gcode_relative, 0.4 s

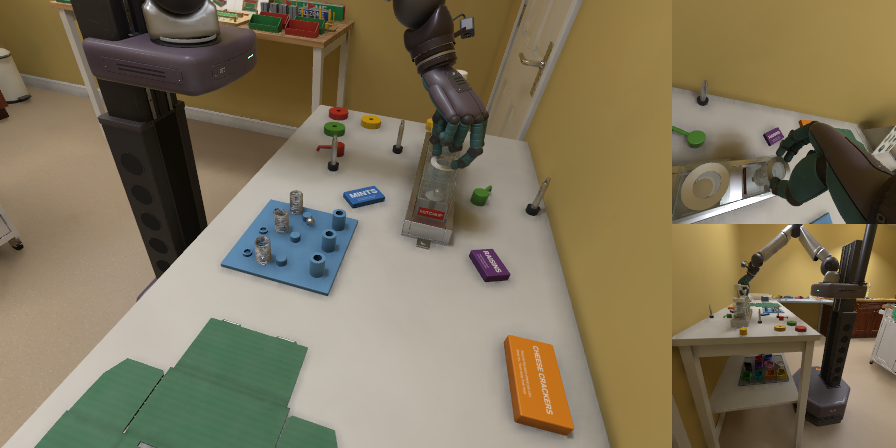R 628 -127 1010, 0 0 -100, 82 -57 0, 29, tips 15 22 124, 24 67 125, 6 66 125, -10 40 64, -22 40 57. Base. Camera 582 -708 1289, -18 76 -63, 96 28 7

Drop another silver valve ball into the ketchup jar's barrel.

G91 G1 X-10.0 Y-4.2 Z16.3 A0.0 B0.1 C4.9 S25.0
M100 (thumb) 0.0 2.3 0.0
M100 (middle) 1.0 -0.2 -0.2
M100 (ring) 0.0 -0.1 1.2
M100 (little) 0.4 -0.5 1.2
